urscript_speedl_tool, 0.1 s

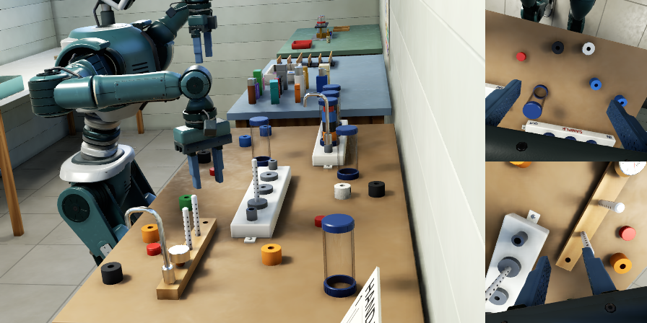R -107 442 1293, 2 100 1, -87 2 -49, 42. L -135 271 1917, 0 100 0, 18 0 98, 110. Base. Camera 588, -2 30 95, 100 8 0

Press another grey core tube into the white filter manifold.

speedl(in_tool([-0.034, 0.087, -0.002, -0.02, 0.02, -0.20]), a=5) # right
rq_move(155) # right
speedl(in_tool([0.000, 0.000, 0.000, 0.00, 0.00, 0.00]), a=5) # left
rq_move(0) # left
set_base([0.000, 0.000, 0.00])
